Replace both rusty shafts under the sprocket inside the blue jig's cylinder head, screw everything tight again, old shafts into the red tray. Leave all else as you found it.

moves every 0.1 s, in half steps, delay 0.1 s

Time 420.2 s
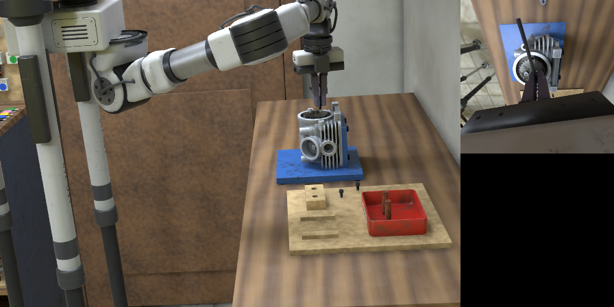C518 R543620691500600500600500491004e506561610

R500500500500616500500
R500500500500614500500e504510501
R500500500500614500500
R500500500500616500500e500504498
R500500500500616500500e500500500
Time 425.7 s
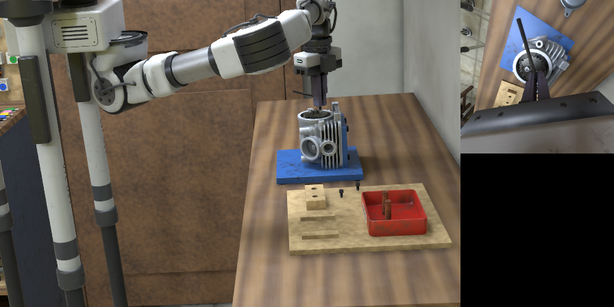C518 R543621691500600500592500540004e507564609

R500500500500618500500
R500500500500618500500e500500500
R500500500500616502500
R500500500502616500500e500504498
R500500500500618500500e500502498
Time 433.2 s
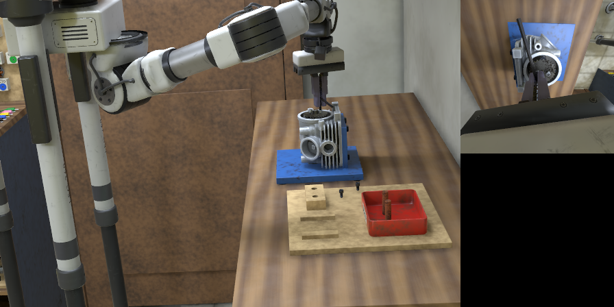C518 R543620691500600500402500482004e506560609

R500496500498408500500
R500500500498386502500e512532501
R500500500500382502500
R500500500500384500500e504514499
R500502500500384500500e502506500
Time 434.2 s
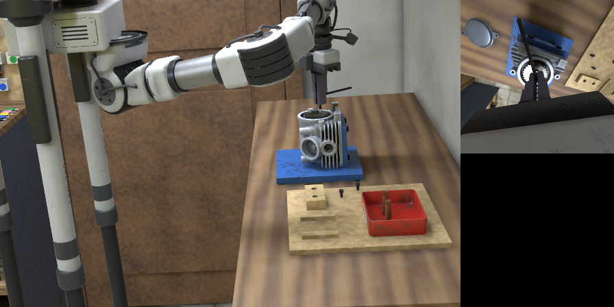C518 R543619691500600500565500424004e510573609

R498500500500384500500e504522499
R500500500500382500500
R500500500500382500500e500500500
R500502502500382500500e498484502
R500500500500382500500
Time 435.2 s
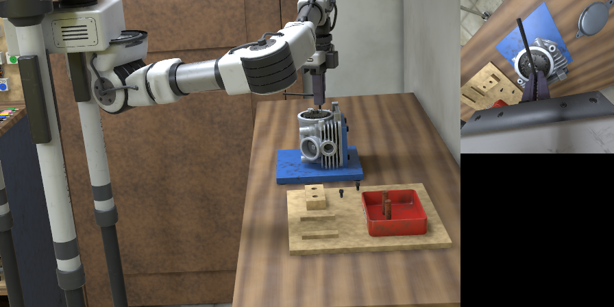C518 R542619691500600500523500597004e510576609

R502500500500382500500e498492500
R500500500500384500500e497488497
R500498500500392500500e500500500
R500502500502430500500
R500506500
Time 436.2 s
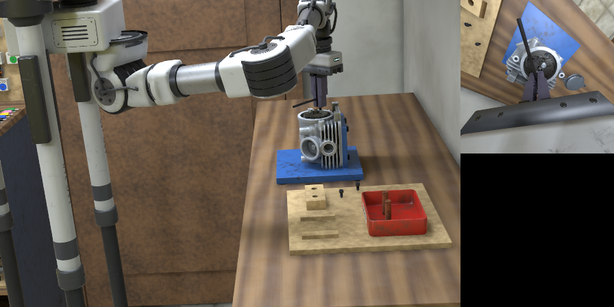C518 R543621691500600500433500574004e510577609

R500502500500550500500e498490500
R500502500500598500500
R500502500500616500500e496476501
R500502500500616500500
R500502500500618500500e494476499
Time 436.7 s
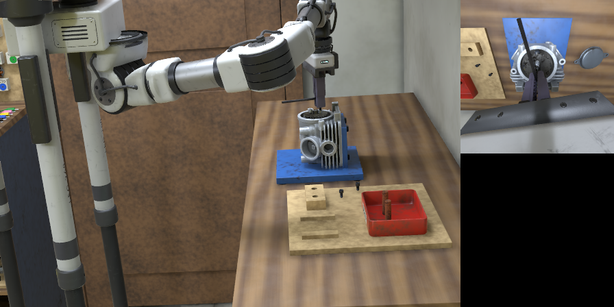C518 R543621691500600500506500600004e510573609

R500502500500618500500e494472501
R500502500500618502500
R500500500500618502500e493472503
R500502500500618500500
R500502500500616500500e489464502
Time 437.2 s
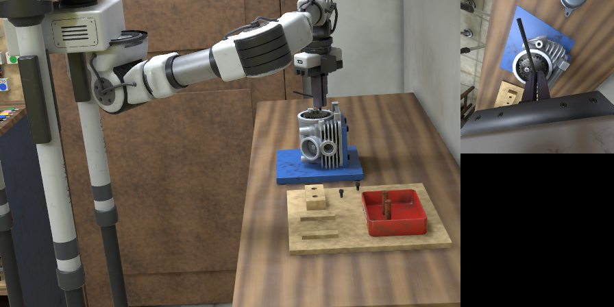C518 R543621691499600500587500549004e508567609

R500502500500616500500
R500502500500618500500
R500502500500618500500e500500500
R500502500500618500500
R500500500500618502500e502504500
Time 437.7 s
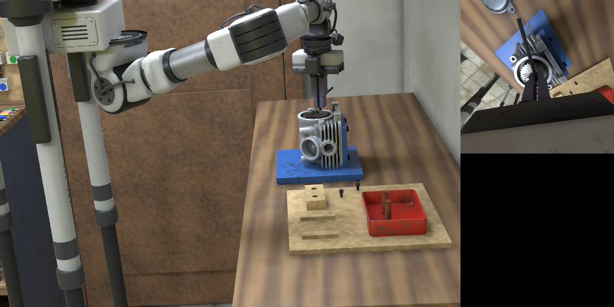C518 R543621691500600500577500436004e506561610

R500500500500618500500
R500500500500618500500
R500500500500618500500e502508498
R500500500500618500500
R500500500500616500500e500504498
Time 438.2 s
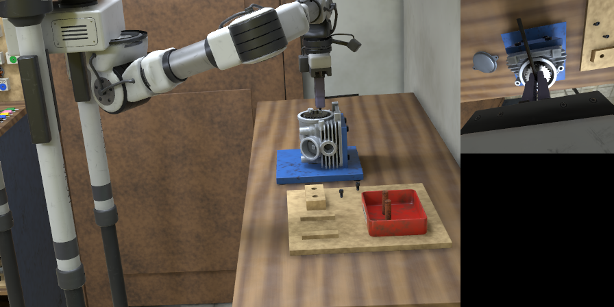C518 R543621691500600500488500401004e506561610

R500500500500616500500e500504498
R500500498500618500500
R500500498500618500500e500504498
R500500500500610498500
R500494500500568500500
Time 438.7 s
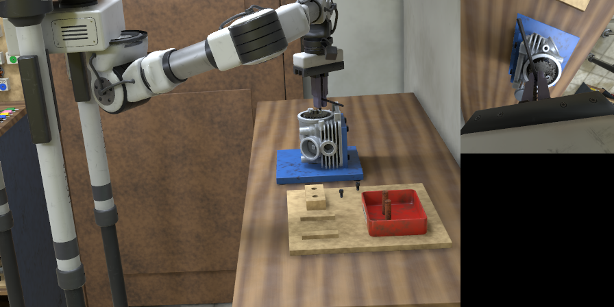C518 R543621691500600500404500474004e506561609

R500488500500516500500
R500490500498456500500
R500496500498408500500
R500500500500386500500e511534498
R502500500500382500500e507526497
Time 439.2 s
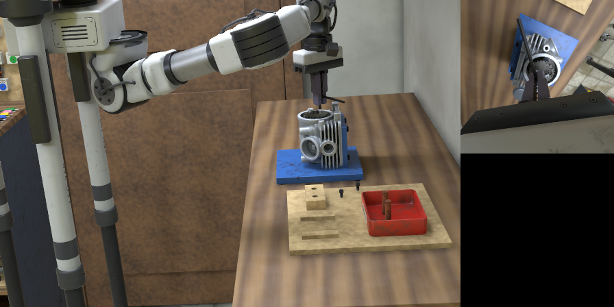C518 R543620691500600500419500442004e507563609

R500500500500382500500e502510498
R500500502500384500500
R500500500500384500500e506522499
R500502500500382502500
R500502500500382502500e506526499
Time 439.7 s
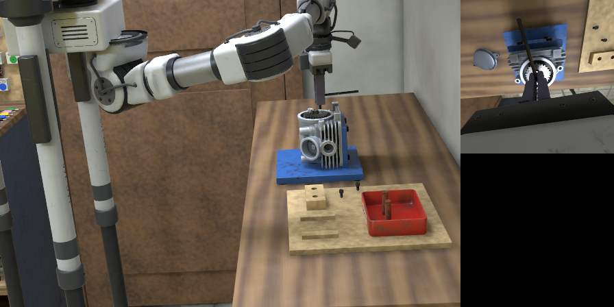C518 R543620691500600500515500401004e509569609

R500500500500382500500
R500498500500382498500e505520503
R500500500500382500500
R500500500500384500500e505520503
R498500502500384500500e498496498
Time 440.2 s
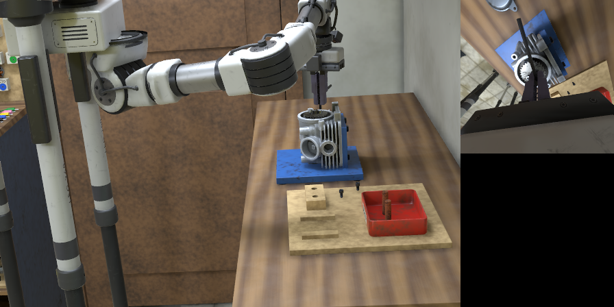C518 R543620691499600500598501479004e511577609

R498500502500382500500e496482499
R500500500500382500500
R500500500500382500500e502516498
R500500500500382500500e498496498
R500500500500382500500e497486497
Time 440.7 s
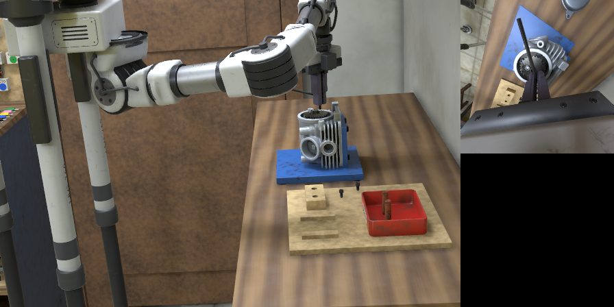C518 R543620691500600500563500578004e511576610

R500500500500382500500e500500500
R500500500500382500500
R500500500500382500500e500500500
R500500500500384500500e495480497
R500500500500392500500
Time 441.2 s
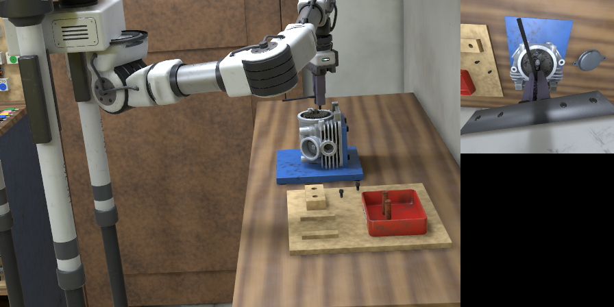C518 R543620691500600500459500591004e510575609

R500502500502430500500
R500504500
R500508500500496500500e500500500
R500508500e498496498
R500506500
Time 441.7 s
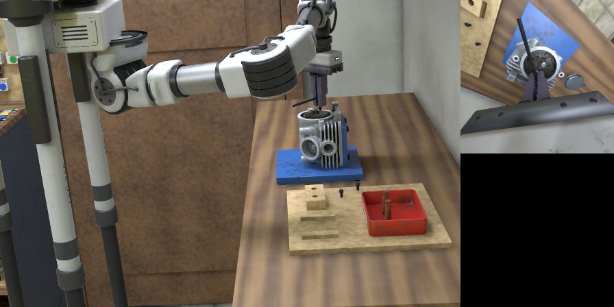C518 R543621691500600500433500574004e511577609

hold
hold
R500502500500550500500
R500502500500598500500e496482499
R500502500500616500500
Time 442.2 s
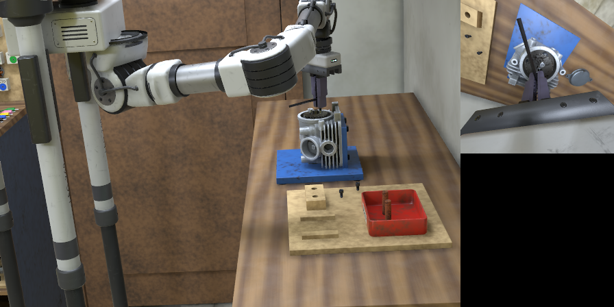C518 R543621691500600500463500593004e510575609

R500502500500618502500e496476501
R500502500500618502500
R500502500500616500500e494472501
R500502500500616500500
R500502500500618500500e493470503
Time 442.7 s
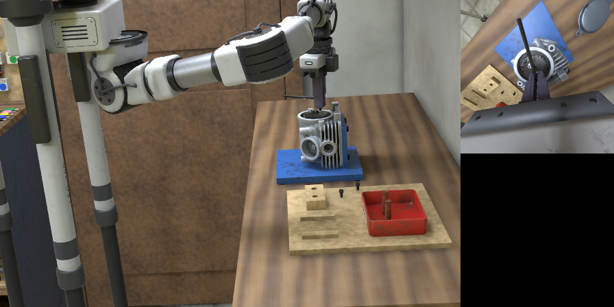C518 R543621691500600500566500575004e508569609

R500502500500618500500
R500502500500618500500e491466504
R500502500500618502500
R500502500500618502500
R500502500500618500500e500498502
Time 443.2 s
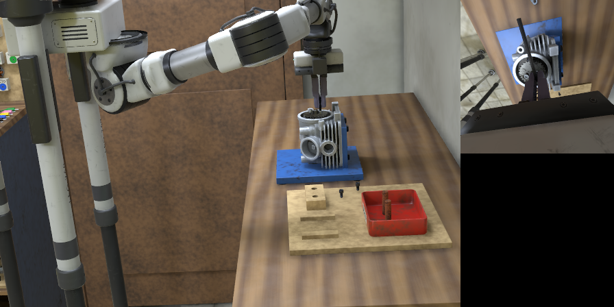C518 R543621691499600500597501475004e506561610

R500502500500618500500
R500502500500618500500e502504500
R500500500500618500500
R500500500500616500500
R500500500500616500500e502508498
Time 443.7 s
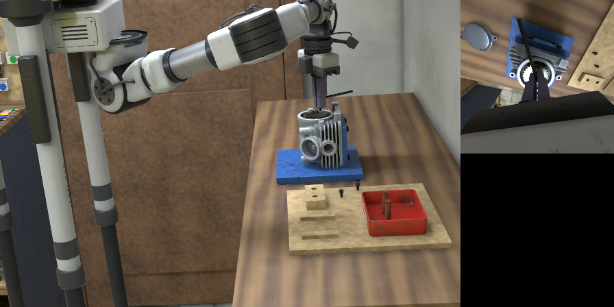C518 R543621691500600500521500402004e506560610

R500500500500618500500
R500500500500618500500e500504498
R500500498500618500500e500504498
R500500500500618500500
R500500500500618500500e498496500
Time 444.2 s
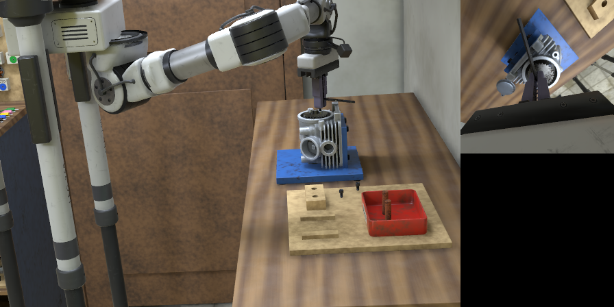C518 R543621691499600500430500429004e506561609

R500500500500608500500e500500500
R500494500500568500500
R500488500500516500500
R500490500500456498500
R500496500500408500500
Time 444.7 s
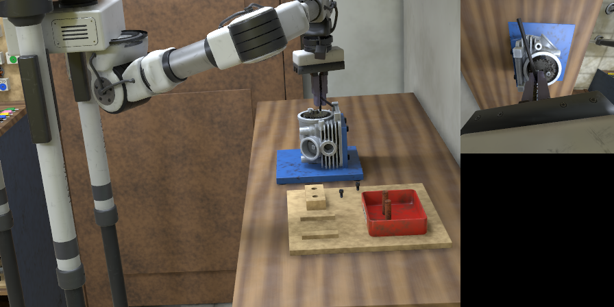C518 R543620691500600500405500469004e506561609

R500500500500386500500e509530498
R502500500500382500500
R500500500498384500500e504512501
R500502500500384500500e504510501
R500500500500382500500
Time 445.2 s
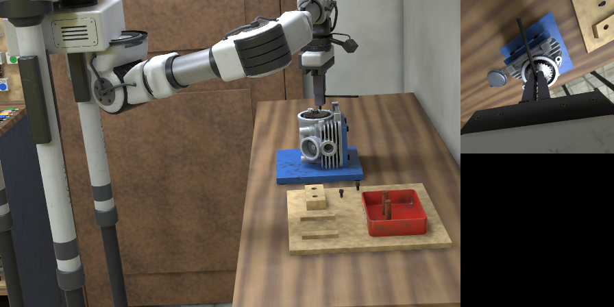C518 R543620691500600500471500404004e508567609

R500500500500382500500e508526502
R500500500500382500500
R500500500500382500500e506524501
R500500502500384500500
R500500500500384500500e505520503
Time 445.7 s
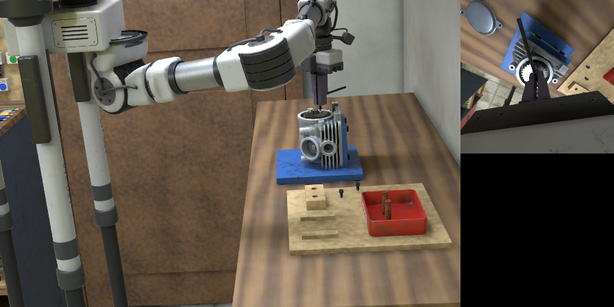C518 R543620691499600500580501439004e510575609

R500500500500382500500
R498500500500382500500e500498500
R498502502500382500500e497486497
R500500500500382500500e498496498
R500500500500382500500
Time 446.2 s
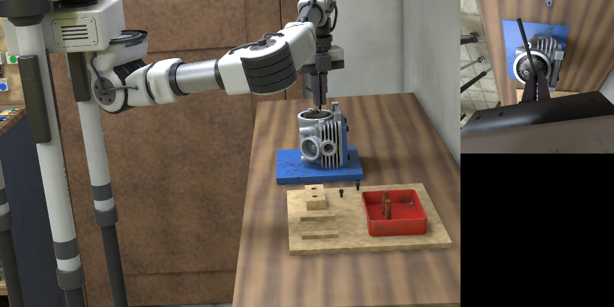C518 R542620691499600500594501534004e510575609

R500500500500382500500e500500500
R500500500500382500500e496482499
R500498500500384500500
R500500500502384500500e502518498
R500502500502382500500e498498498
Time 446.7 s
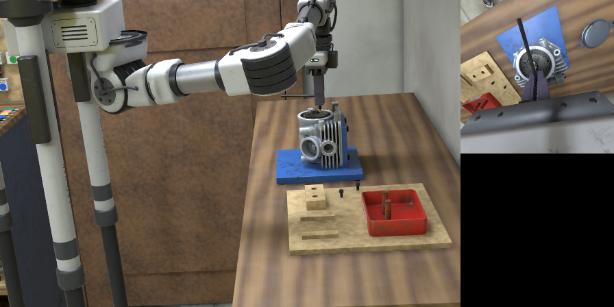C518 R543620691499600500502500600004e511577610

R500500500500382500500e497486497
R500498500500390500500e500494502
R500502500500430500500
R500504500
R500506500500496500500
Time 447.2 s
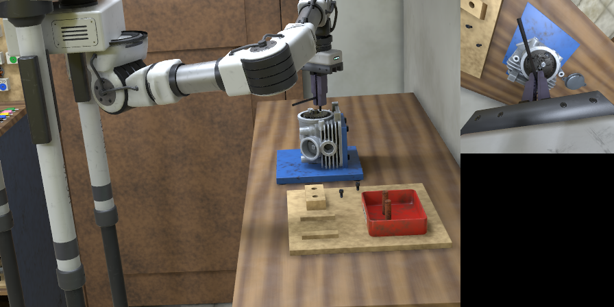C518 R543620691500600500433500575004e510576609

R500508500
R500508500
hold
hold
R500502500500544500500
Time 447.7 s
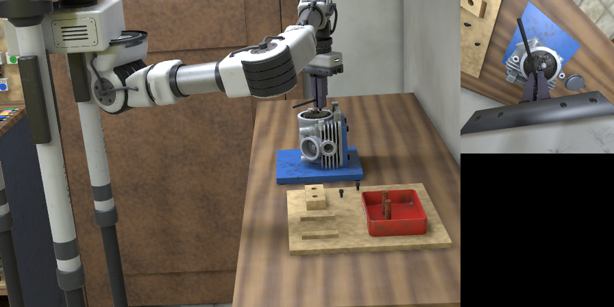C518 R543621691500600500433500574004e510577609

R500502500500590500500e497486497
R500502500500608500500e495478497
R500502500500608500500e494474499
R500502500500606500500
R500502500500608500500e496480501
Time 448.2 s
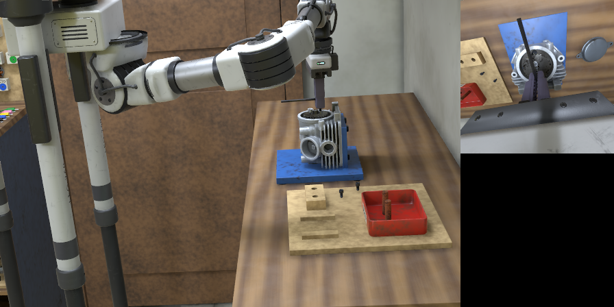C518 R543621691500600500519500598004e509572609

R500502500500608500500e494474501
R500502500500608500500
R500502500500606502500e495472505
R500502500500606502500
R500502500500608500500e493472505
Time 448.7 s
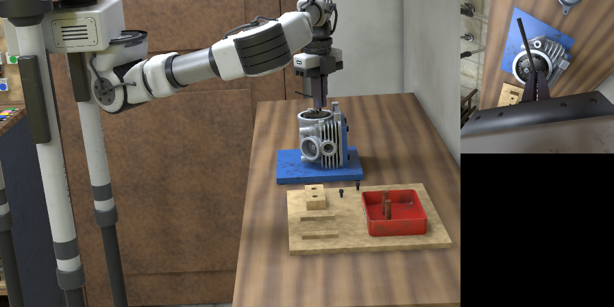C518 R543622691499600500589500546004e508567609

R500502500500608500500
R500502500500608500500e492470507
R500502500500608500500e500494502
R500502500500606500500
R500500500500606500500
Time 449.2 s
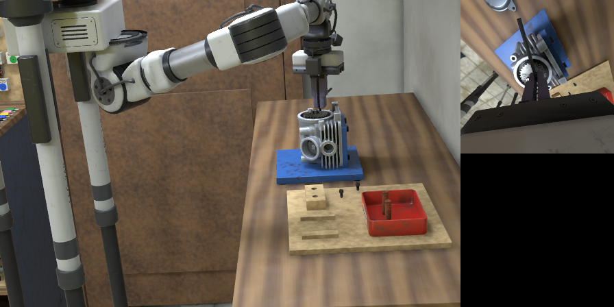C518 R543622691500600500586500449004e506561610

R500500500500608500500e502508500
R500500500500600500500
R500494500500562500500
R500488500500516500500
R500490500500456500500
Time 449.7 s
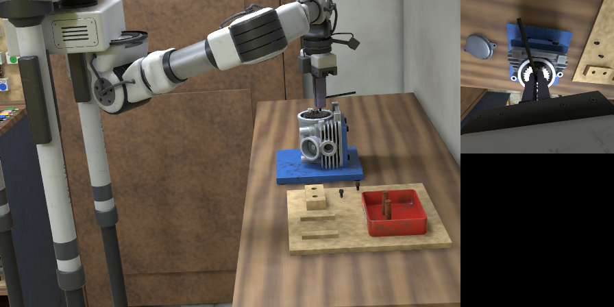C518 R543620691500600500527500404004e506560610

R500496500500410500500e507524495
R500500500500390500500
R500500500500386500500e509528498
R500500500500384500500e504512501
R500500500500386500500e503508503
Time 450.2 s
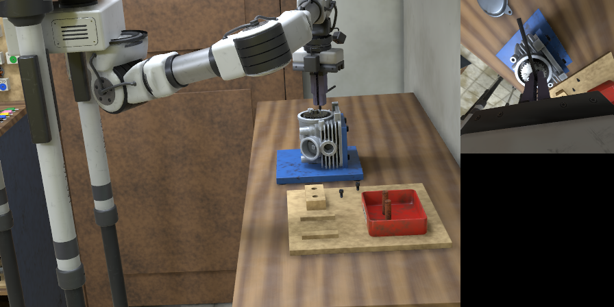C518 R543620691500600500595500468004e508567609

R500500500500386500500
R500500500500386500500e508526502
R500500500500386500500
R500500500500394500500e506522501
R500502500500434500500
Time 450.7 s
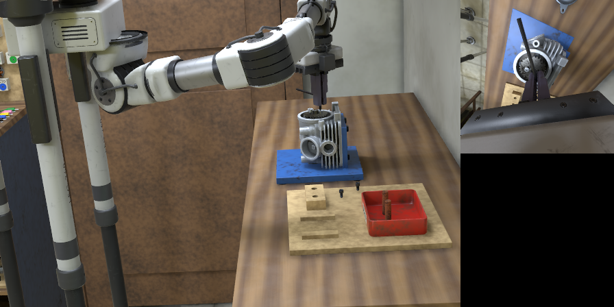C518 R543620691500600500581500559004e509572609

R500506500500476500500
R500508500
R500510500
R500506500500500500500
hold
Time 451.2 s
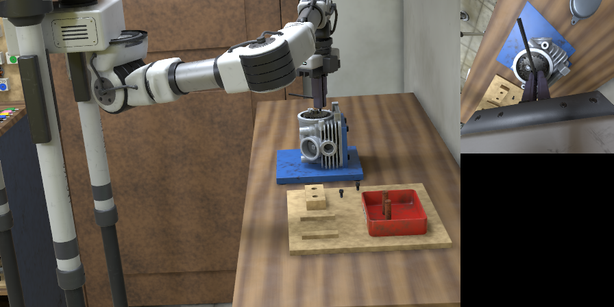C518 R543622691500600500568500574004e510575609

hold
R500502500500500500510
R500502500500500500507
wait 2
R490498508495500495500
R475494523488500487500
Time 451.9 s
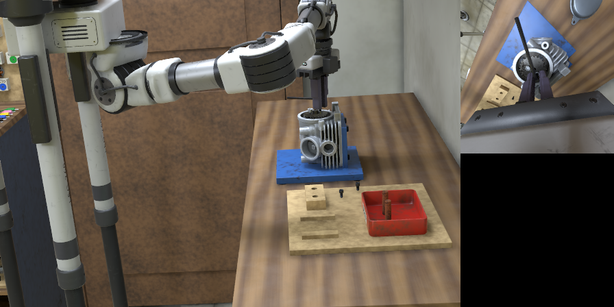C518 R542622691500600500568500573011e510574610

R459492538488500487500e511464535
R451492547493500492500
R451494545
R457500540
R469504528
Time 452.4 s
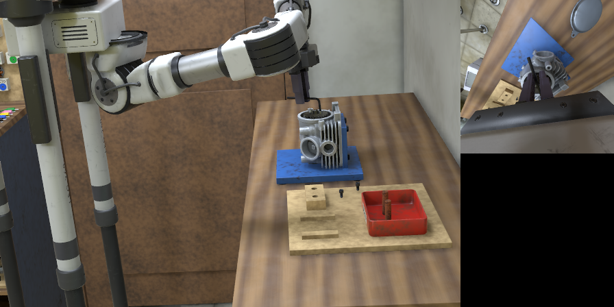C518 R532620701507599493568500574011e513568617

R487502514
hold
hold
R500500500500500500489
hold
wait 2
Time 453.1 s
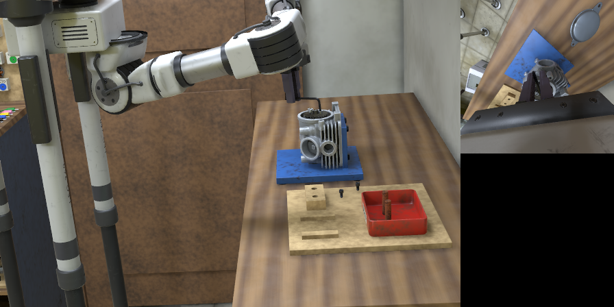C518 R528621705507599493568500573011e514568620

hold
hold
R502500500502504502500
R512496509507522506500
R523492517510542508500e503500507
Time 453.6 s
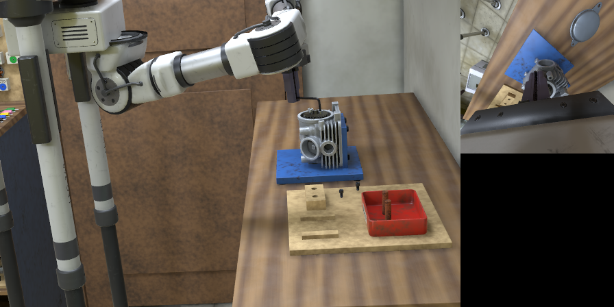C518 R529620705506600494570500571004e514569620

R529494519507552508500e504494511
R531498517503552503500e506490522
R533500515500552498500e504490517
R534502512500552498500e504490519
R535500508500554498500
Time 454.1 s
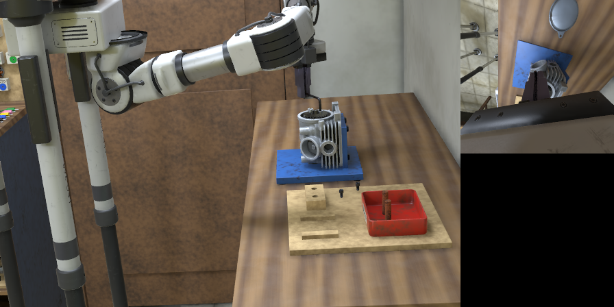C518 R537619709500600497595501531004e516567625

R536502504500554498500
R536502502498552500500
R537502498498554500500e502492511
R536500494500554498500e499488506
R535500489500554498500e498490502
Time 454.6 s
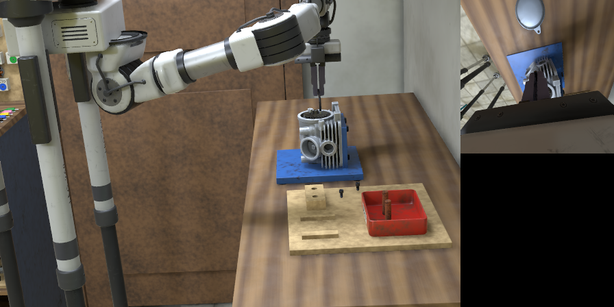C518 R546619710498600497598501481004e516565628

R536502487498554500500e498492502
R534502483498554500500e498490502
R533502481498554498500
R532502476498556498500
R528502473498556500500
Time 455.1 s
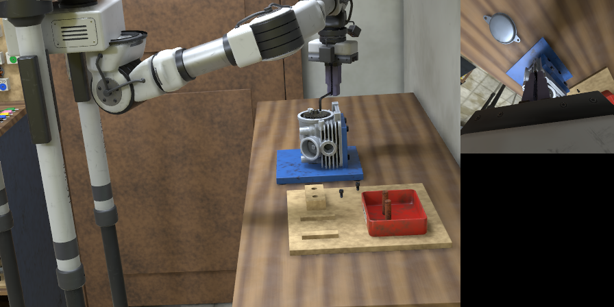C518 R555619706498600498578501437004e516564627

R527502469498556500500e492490488
R524502466498556500500e491486486
R520502465498558500500e491488484
R516502463498558500500e490490481
R513504460498558502500e488490479
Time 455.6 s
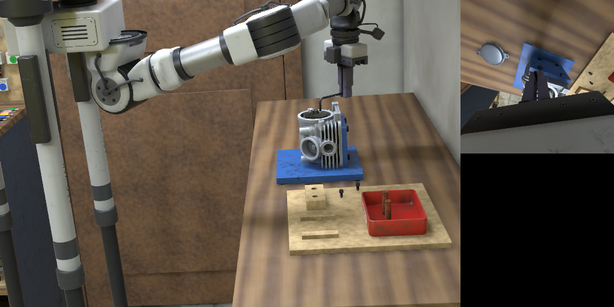C518 R560619699497600500539501408004e513561623

R509504459498558502500e487490477
R507504460498554502500e485488476
R502504472498536502500e491492486
hold
hold
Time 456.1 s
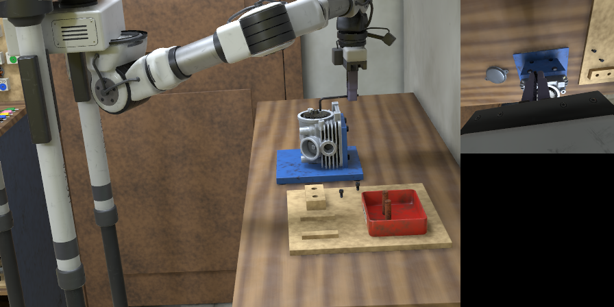C518 R562619692497600501501501400004e511560619

hold
R500504482498520500500
R498504471498534502500e492506480
R497504467498542502500e493518474
R495504468498542502500e491514474
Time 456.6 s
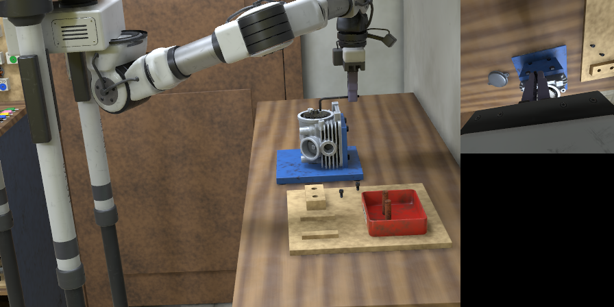C518 R562619689497600502487501401004e510561616

R491504467498542502500e485498474
R489504467498542502500
R486504468498542502500
R484504468498542502500
R482504469497542503500e485502474
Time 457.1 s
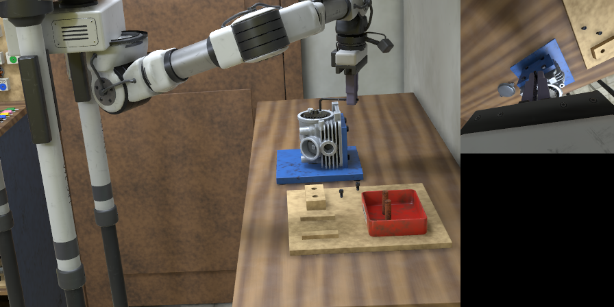C518 R560619683498600503453501411005e506560610

R480504471497542503500e488514473
R480504471497542503500e487510475
R477504473498540502500
R482504480498528502500
hold
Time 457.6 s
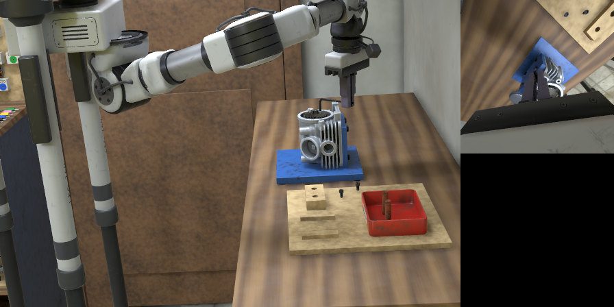C518 R556619678499600503427502431005e503561604

hold
hold
R502506500501484506500
R510508510504468509500
R510508510503476507500
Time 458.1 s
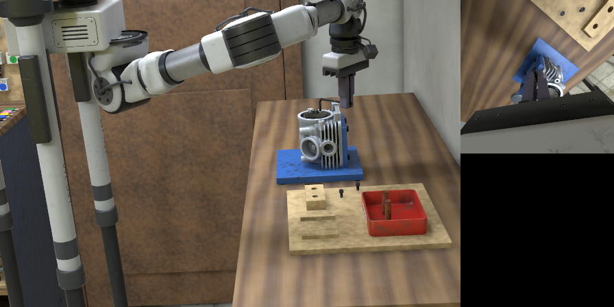C518 R556619678498600503430501429004e504562605

R503504503502490502500
R500502500
hold
hold
hold
R500500500498498500510
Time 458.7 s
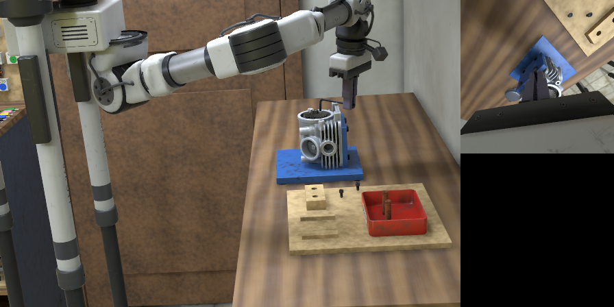C518 R558620679494600505438500422004e506565606

R500500500498498500507
hold
hold
R490500508502500500500
R475500521503500503500
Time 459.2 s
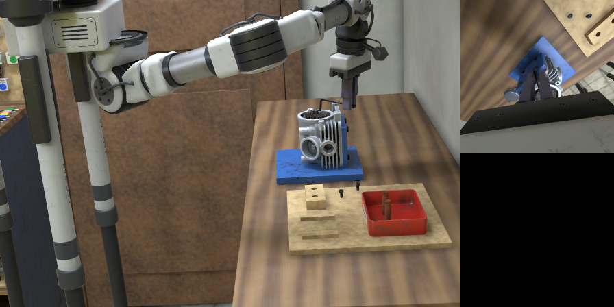C518 R558620679494600504438499421011e506565606

R460502532503500505500e500494502
R450504540502500502500
R448506540
R453506537
R468504526
